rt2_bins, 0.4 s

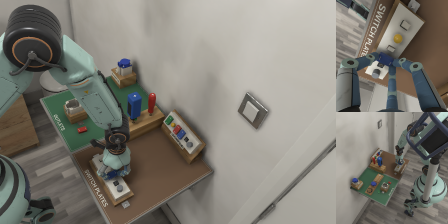R 360 -108 865, 0 0 -100, 99 11 0, 25, tips 0 -42 147, 8 6 145, -8 6 146. Base. Camera 164 -578 1776, 42 53 -74, 86 -49 14

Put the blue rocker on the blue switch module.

0 128 127 125 127 129 130 237 128 128 128 128 128 128 128 128 128 128 128 128
